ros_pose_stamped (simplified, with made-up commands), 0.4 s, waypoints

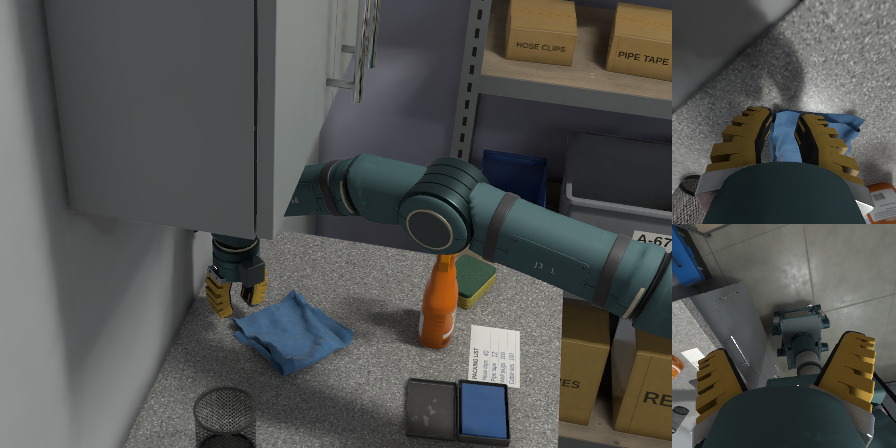R 459 75 248, 0 0 -100, 0 -100 0, 87. L 196 848 45, 1 0 -100, 80 -60 1, 28. Camera -905 384 1058, 78 22 -59, 31 -95 5
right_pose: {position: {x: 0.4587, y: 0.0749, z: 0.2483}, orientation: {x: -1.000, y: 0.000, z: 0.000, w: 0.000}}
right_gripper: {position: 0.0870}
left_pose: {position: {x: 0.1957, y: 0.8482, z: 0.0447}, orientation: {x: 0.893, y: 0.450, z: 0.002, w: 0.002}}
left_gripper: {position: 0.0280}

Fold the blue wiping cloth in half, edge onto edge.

left_pose: {position: {x: 0.1942, y: 0.8500, z: 0.0187}, orientation: {x: 0.899, y: 0.439, z: 0.002, w: 0.002}}
left_gripper: {position: 0.0259}
